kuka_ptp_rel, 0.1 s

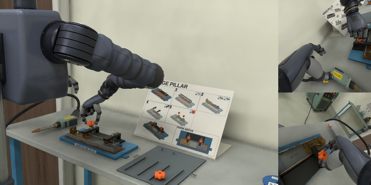R joints 69 7 -96 78 104 -55 -65, 411 120 80, 2 3 -100, -56 83 1, 19, tips 15 24 124, 16 71 125, 6 45 63, -10 43 56, -22 42 51. L joints 59 90 -86 110 131 -24 -52, 448 348 169, 10 -27 -96, -78 57 -24, 74, tips 15 -2 125, 23 -91 125, 7 -91 125, -10 -40 66, -22 -39 59. Torso joints 836. Base. Camera -451 -894 535, 74 63 -23, 65 -76 3

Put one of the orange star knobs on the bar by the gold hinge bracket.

R: PTP_REL {A1 -0.20, A2 -0.06, A3 -0.01, A4 -0.25, A5 -0.05, A6 0.03, A7 -0.22}
R: GRIP(3.5)
L: GRIP(74.2)
